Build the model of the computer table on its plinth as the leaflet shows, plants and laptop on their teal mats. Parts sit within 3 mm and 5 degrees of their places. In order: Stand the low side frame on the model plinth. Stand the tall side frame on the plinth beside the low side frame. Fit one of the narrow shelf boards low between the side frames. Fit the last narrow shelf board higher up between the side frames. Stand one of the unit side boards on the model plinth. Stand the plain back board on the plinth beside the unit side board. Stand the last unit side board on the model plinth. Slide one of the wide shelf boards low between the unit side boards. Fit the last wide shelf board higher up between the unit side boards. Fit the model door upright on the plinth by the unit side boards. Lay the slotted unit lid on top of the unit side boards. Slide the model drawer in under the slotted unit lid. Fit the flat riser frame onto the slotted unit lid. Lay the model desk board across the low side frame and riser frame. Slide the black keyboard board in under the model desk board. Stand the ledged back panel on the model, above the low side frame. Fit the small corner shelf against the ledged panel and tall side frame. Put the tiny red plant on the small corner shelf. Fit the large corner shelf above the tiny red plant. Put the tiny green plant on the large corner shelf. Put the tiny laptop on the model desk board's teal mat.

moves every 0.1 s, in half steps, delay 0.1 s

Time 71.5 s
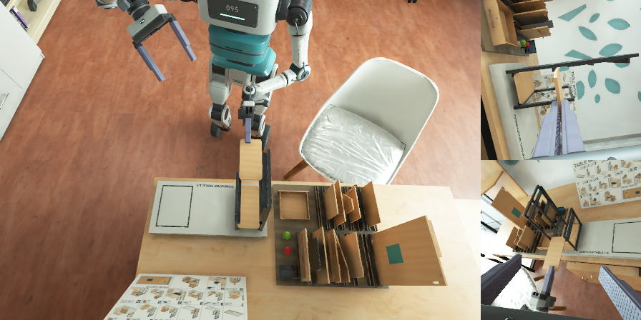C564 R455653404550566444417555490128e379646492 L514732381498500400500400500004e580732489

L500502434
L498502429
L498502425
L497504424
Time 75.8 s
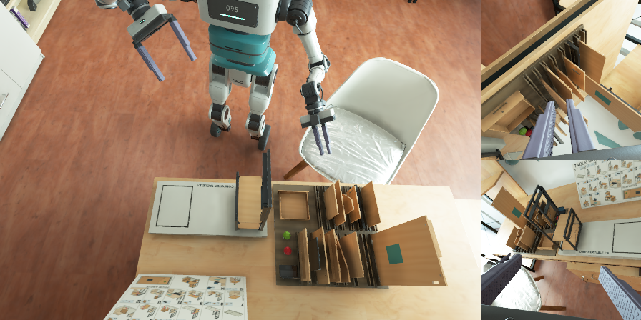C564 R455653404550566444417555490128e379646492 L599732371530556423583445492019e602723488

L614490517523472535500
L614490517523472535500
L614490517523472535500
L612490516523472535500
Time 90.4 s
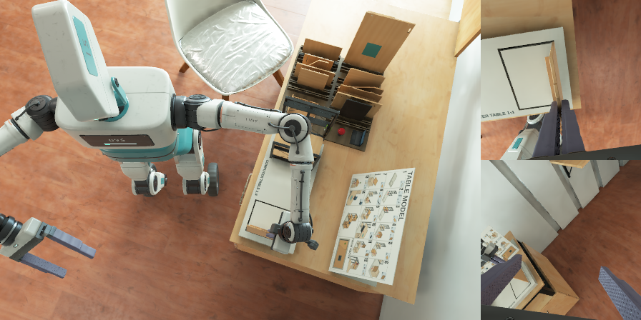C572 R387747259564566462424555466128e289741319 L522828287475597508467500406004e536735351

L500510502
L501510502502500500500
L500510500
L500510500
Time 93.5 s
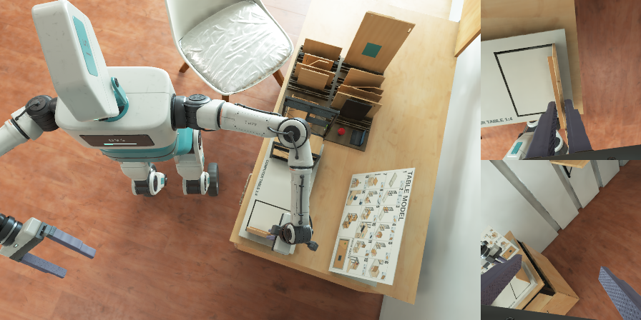C572 R387747259564566462424555466128e289741319 L523833287475596509467500406014e535736349

L524434493504478501500e500482508
L527440492508462502500e497480503
L527450490512444503500
L529458490511434505500
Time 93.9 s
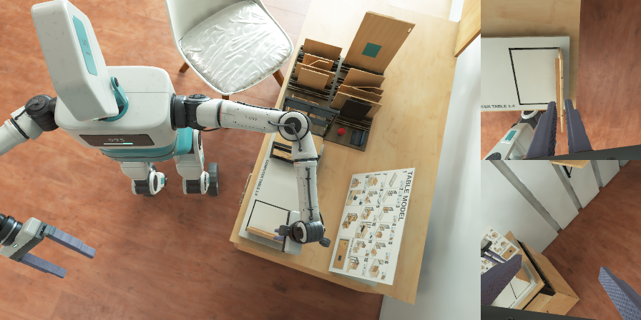C572 R387747259565566462424555466128e288740320 L528818285473596507484503401014e535732352

L531462491511430505500
L533464491514428503500
L531462489514428503500
L536464494512428503500
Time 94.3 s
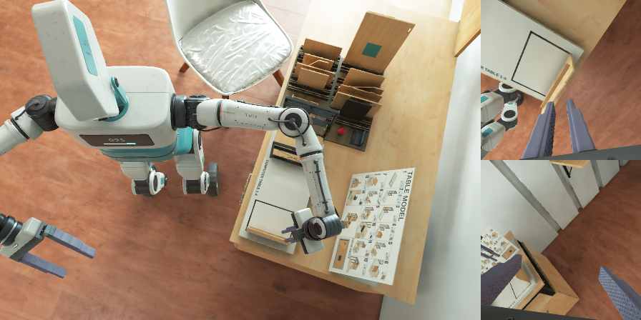C572 R387747259564566462424555466128e288740320 L535809283468595500536512408019e536731354

L545468502510430500500
L554472517509434496500e508498537
L563478529506440493500e515516553
L566484536502446490500e514516557
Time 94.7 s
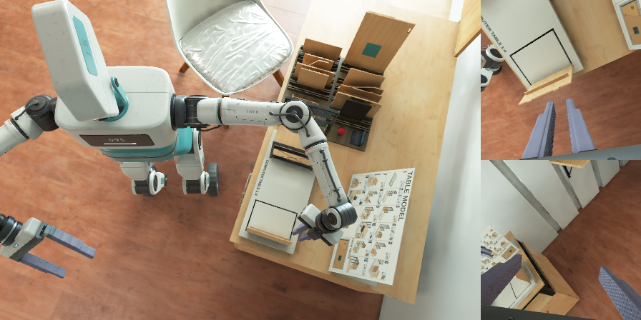C572 R387747259565566462424555466128e288740320 L545802284471595490578518441019e537731360

L569488540502450490500e503492550
L572486543503450488500e496474544
L574486546503450486500e491462541
L577486549503448486500e486458536
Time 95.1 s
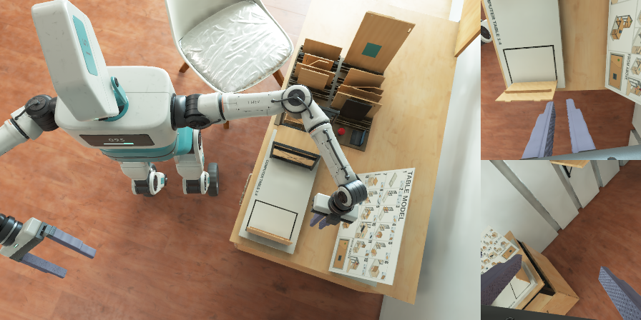C572 R387747259564566462424555466128e288740320 L560798292483597482597512477019e538730372

L568488544502454490500e488466526
L548492532502468492500e490476516
L529496517501482494500
L511498507
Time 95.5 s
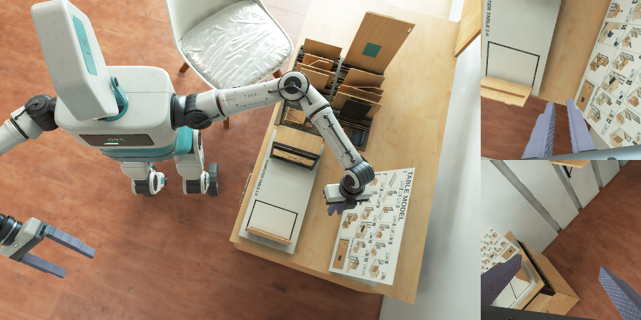C572 R387747259565566462424555466128e288740320 L575796302498598480599505511019e535723378

hold
hold
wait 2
L498502500
hold
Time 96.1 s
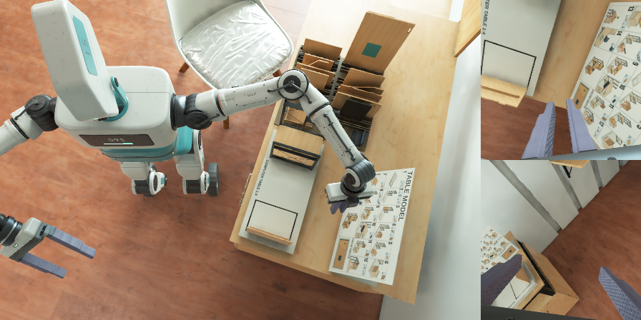C572 R387747259564566462424555466128e288740320 L576796302499598480599504513019e535722378

hold
hold
B500500504
B500500513
B500500526
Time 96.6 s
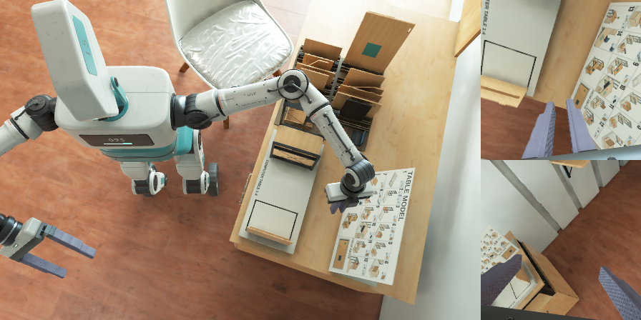C572 R387747259565566462424555465128e289740319 L576796303499598480599503514019e535722379

R502500500 L501500502 B500500539
R504500501 B500500550
L501500502 B500500559
B500500566
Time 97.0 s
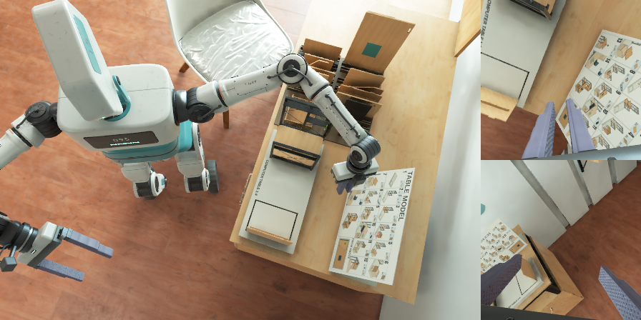C572 R402747258569566470428555457128e297740307 L584796323502598480597503525019e535722394

L500500502500498500500 B500500570
R502500500 L500500502 B500500573
B500500573
B500500571
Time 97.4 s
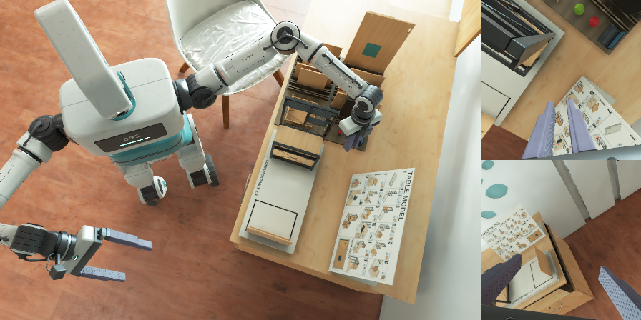C572 R430747261573566485439555443128e317740286 L594796364506598481589504546019e530722422

B500500566
B500500559
B500500550
R498500500 B500500540
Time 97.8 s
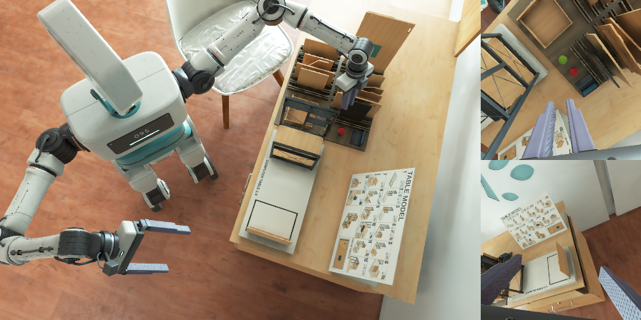C572 R455747269575566501452555431128e340740270 L594796404510598482577504563019e520722448

L500500498 B500500529
R499500498 B500500516
R497500497 L499500496
L499500496500502500500
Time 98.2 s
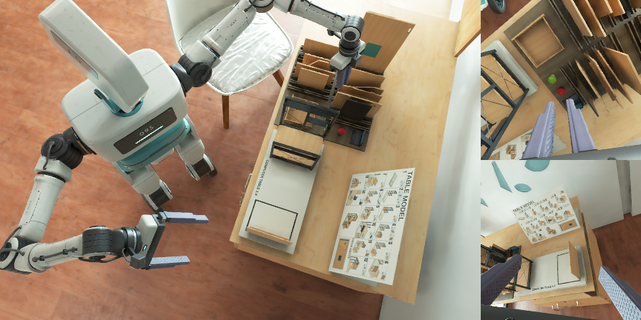C572 R466747274574566507459555427128e351740265 L592796421511598483571504570019e514722459

hold
hold
hold
hold
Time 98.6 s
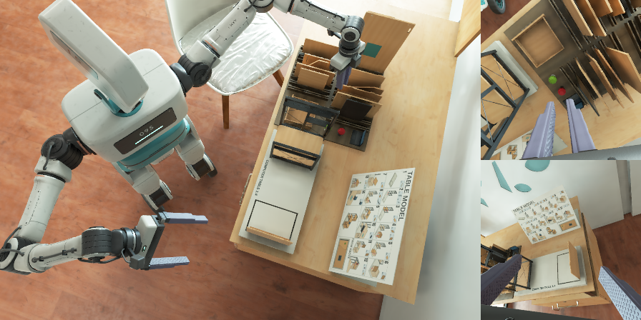C572 R465747274575566507459555427128e350740265 L592796421511598483572504569019e514722458

L492512517500494498500
L484526535500488498500
L472540559499480496500
L461556579499472496500
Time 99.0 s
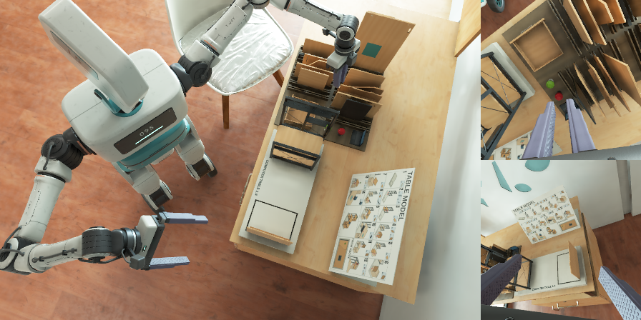C572 R465747274575566508459555427128e350740265 L589800426514598484567503574019e511721461

L454566592499468496500e446474531
L453570598499468494500e451476524
L455570596501468496500
L457564589500470498500
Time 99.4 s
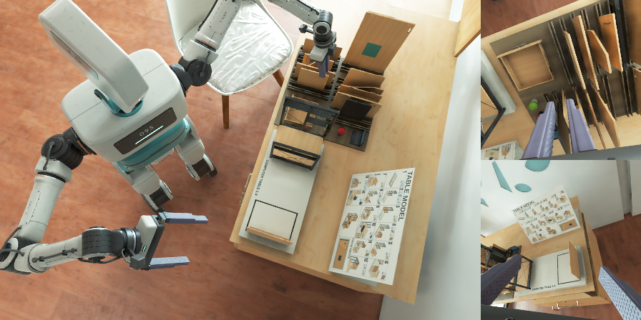C572 R465747274575566508459555427128e350740265 L579815447522597487548501588019e500716468

L466548568500476498500
L477530546502484500500
L489516522
hold
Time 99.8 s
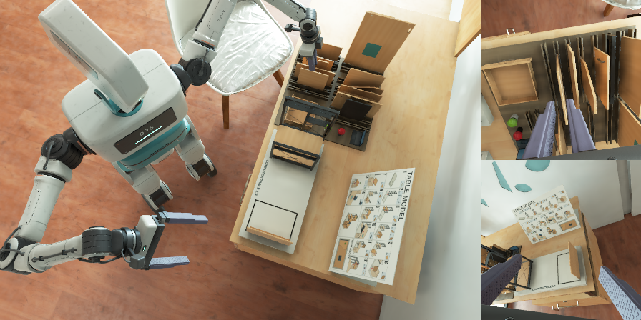C572 R465747274575566508459555427128e350740265 L573824460524597491533500594019e495716471

hold
hold
L504512499500500498500
L509528498
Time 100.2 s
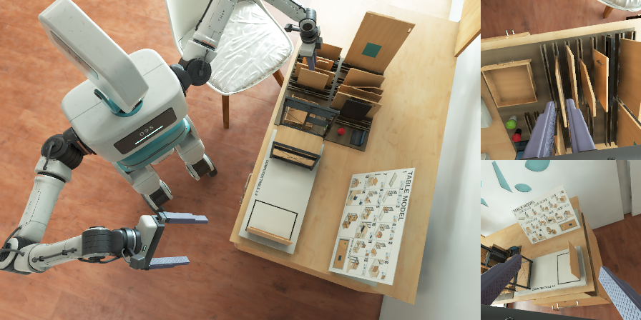C572 R465747274575566507459555427128e350740265 L573824460524597491533500594019e495716471

L513540497
L513546497
L511542496
L509534498
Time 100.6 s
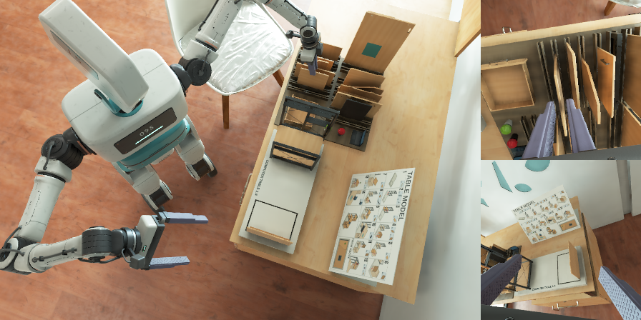C572 R465747274575566507459555427128e350740265 L575832460525597491533500594019e500721471

L507522497
L504512499
L500506500
hold
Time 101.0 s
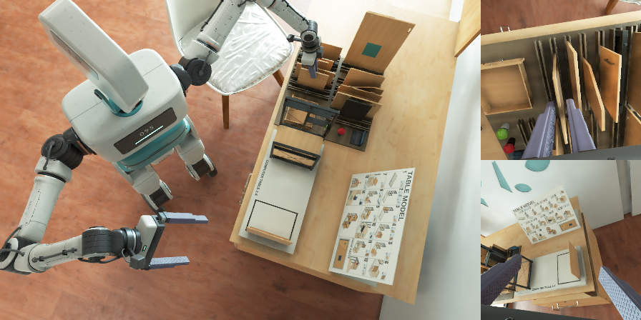C572 R465747274575566507459555427128e350740265 L577838459525597491533500594019e503724470

hold
L500498500500500500481
hold
L500500500
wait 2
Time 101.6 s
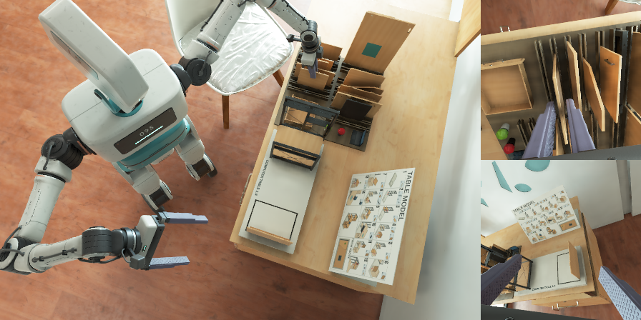C572 R465747274575566507459555427128e350740265 L577838459525596491533500594009e503724470

hold
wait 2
L500486500
L500470500
L500450500
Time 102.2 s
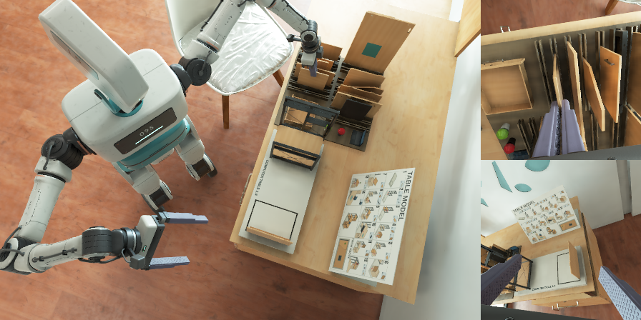C572 R465747274575566507459555427128e350740265 L577837459525596491533500594004e502724470

L502432499500502498500e473464500
L501420494499512496500e464466506
L501412488496522491500e453478518
L503408480493536486500e442494528
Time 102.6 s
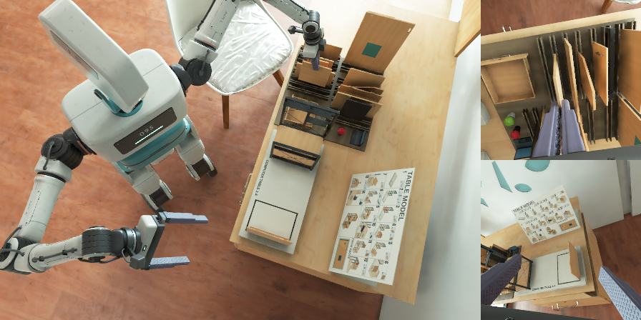C572 R465747274575566507459555427128e350740265 L577823459526596491537499593004e496717471

L506408473490546481500e443510532
L515414462490546479500
L527424455492540480500
L547442439494524482500
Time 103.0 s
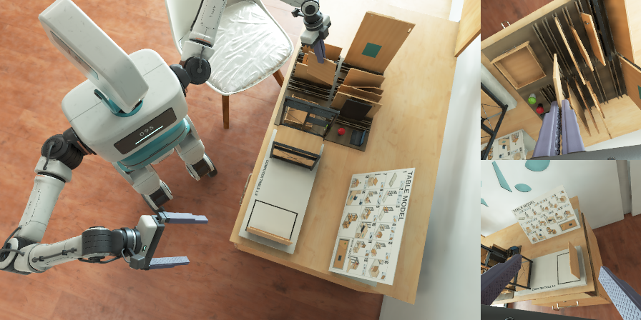C572 R465747274575566508459555427128e350740265 L578805454533592478560498580004e485718477

L566458429495510485500
L578468420497500485500
L582474418497494485500e559494466
L580478420497494485500
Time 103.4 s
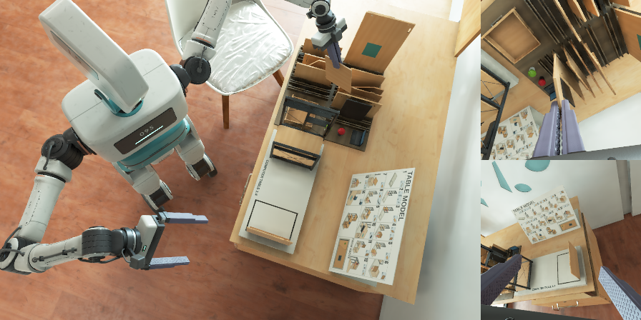C572 R465747274575566507459555427128e350740265 L592792437541586469571492570004e492721475

L572478426497494487500
L556482445496494491500
L537488463497496493500
L519494482
